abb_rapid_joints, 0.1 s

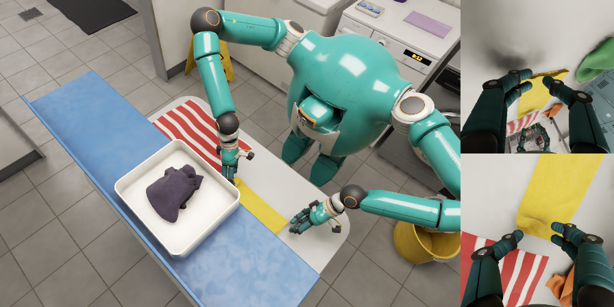R joints 124 54 -122 110 106 -36 40, 464 -92 898, 11 24 -96, 87 44 21, 44, tips 0 -31 145, 12 30 147, -12 30 146. L joints 79 80 -86 132 -134 43 95, 438 179 862, 45 -33 -83, 89 17 42, 16, tips 0 17 146, 12 -16 147, -12 -15 147. Torso joints 460. Base. Camera 845 239 1809, -41 -37 -83, -70 72 2
T_ROB_R: MoveAbsJ [123.9,53.8,-121.8,110.2,105.5,-35.9,40.2], vmax, fine, tool0;
T_ROB_R: g_MoveTo 44.3;
T_ROB_R: Set_thumb [0.0,-31.4,145.4];
T_ROB_R: Set_index [11.5,29.9,146.8];
T_ROB_R: Set_middle [-11.5,30.0,146.5];
T_ROB_L: MoveAbsJ [78.9,80.1,-86.2,132.0,-134.1,43.3,94.8], vmax, fine, tool0;
T_ROB_L: g_MoveTo 15.6;
T_ROB_L: Set_thumb [0.0,17.2,145.6];
T_ROB_L: Set_index [11.5,-15.7,146.6];
T_ROB_L: Set_middle [-11.5,-15.4,146.6];
Set_torso [460.5];
Set_base [0.0,0.0,0.0];

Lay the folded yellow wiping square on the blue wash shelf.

T_ROB_R: MoveAbsJ [122.0,50.9,-118.4,106.1,108.6,-40.5,29.5], vmax, fine, tool0;
T_ROB_R: g_MoveTo 44.1;
T_ROB_R: Set_thumb [0.0,-31.5,145.3];
T_ROB_R: Set_index [11.5,30.0,146.7];
T_ROB_R: Set_middle [-11.5,30.1,146.4];
T_ROB_L: MoveAbsJ [78.7,80.0,-86.3,131.9,-134.1,43.2,94.8], vmax, fine, tool0;
T_ROB_L: g_MoveTo 15.8;
T_ROB_L: Set_thumb [0.0,16.8,145.7];
T_ROB_L: Set_index [11.5,-16.0,146.7];
T_ROB_L: Set_middle [-11.5,-15.7,146.7];
Set_base [0.2,-0.1,0.0];
